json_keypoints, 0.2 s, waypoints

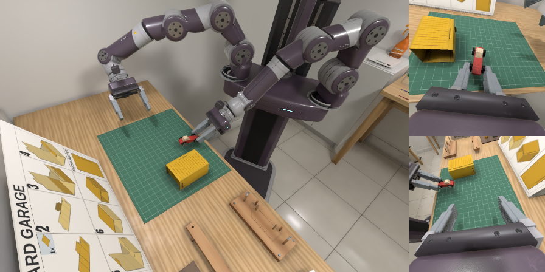R 436 -444 111, 41 72 -57, 86 -50 -1, 94. L 376 -210 45, 65 -54 -54, -64 -77 0, 34. Base. Camera 902 4 621, -66 -24 -71, -41 91 8
{"right": {"points": [387.0, -530.4, 178.7, 386.9, -415.8, 111.4, 485.4, -473.2, 110.1]}, "left": {"points": [298.5, -145.2, 109.6, 359.4, -230.5, 45.3, 393.6, -189.2, 45.2]}, "base": [0.0, 0.0, 0.000]}

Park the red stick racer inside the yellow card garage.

{"right": {"points": [386.5, -530.1, 178.9, 387.1, -415.7, 111.2, 485.3, -473.7, 110.2]}, "left": {"points": [283.4, -77.1, 100.4, 358.8, -149.5, 36.5, 383.5, -107.4, 36.6]}, "base": [0.0, -0.1, 0.000]}
